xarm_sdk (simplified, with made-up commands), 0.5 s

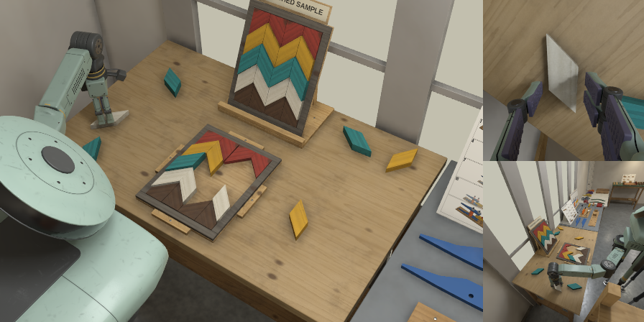R 663 492 897, 0 0 -100, -70 -71 0, 55. Base. Camera -202 -659 2177, 54 40 -74, 57 -82 -3
arm.set_servo_cartesian([663.1, 491.5, 897.3, 179.9, -0.3, -44.5])
arm.set_gripper_position(392)
base.move(0.0, 0.0, 0.0)

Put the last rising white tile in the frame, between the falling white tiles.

arm.set_servo_cartesian([664.6, 490.5, 886.8, 180.2, -0.2, -44.6])
base.move(0.1, 0.1, 0.0)
